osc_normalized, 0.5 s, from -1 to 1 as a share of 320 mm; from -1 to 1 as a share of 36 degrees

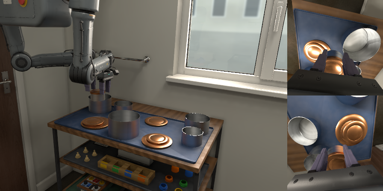R 376 -73 181, -1 4 -100, -100 -1 1, 45. L 375 36 181, 0 -5 -100, 100 2 0, 45. Base. Camera -709 -904 576, 85 44 -29, 47 -88 3

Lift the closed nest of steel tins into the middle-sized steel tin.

[0.000, 0.000, 0.000, 0.000, 0.000, 0.000, 0.06, 0.000, 0.000, 0.000, 0.000, 0.000, 0.000, 0.06, -0.004, -0.175, 0.000]
